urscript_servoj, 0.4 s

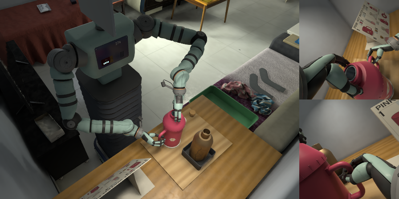R joints 22 22 -59 85 114 33 -14, 461 24 932, 38 89 -26, 92 -40 0, 5, tips 13 30 105, 18 48 105, 3 48 105. L joints 65 58 -71 116 72 -65 62, 448 111 1067, -2 1 -100, -81 58 2, 67, tips 13 0 104, 18 -79 105, 4 -79 106. Torso joints 394. Base. Camera 860 -420 1924, -50 43 -75, 63 77 2
servoj([0.3786, 0.3806, -1.0365, 1.4895, 1.9849, 0.5726, -0.2438]) # right
rq_move(238) # right
set_thumb([0.013, 0.030, 0.105]) # right
set_index([0.018, 0.048, 0.105]) # right
set_middle([0.003, 0.048, 0.105]) # right
servoj([1.1284, 1.0107, -1.2306, 2.0247, 1.2618, -1.1354, 1.0750]) # left
rq_move(43) # left
set_thumb([0.013, 0.000, 0.104]) # left
set_index([0.018, -0.079, 0.105]) # left
set_middle([0.004, -0.079, 0.106]) # left
set_torso([0.394])
set_base([0.000, 0.000, 0.0000])

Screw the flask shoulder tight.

rq_move(239) # right
set_thumb([0.013, 0.031, 0.104]) # right
set_middle([0.003, 0.047, 0.105]) # right
servoj([1.2186, 0.8190, -1.3014, 2.0488, 1.3275, -1.8999, 2.3114]) # left
set_middle([0.004, -0.080, 0.105]) # left
set_base([0.000, 0.000, 0.0001])
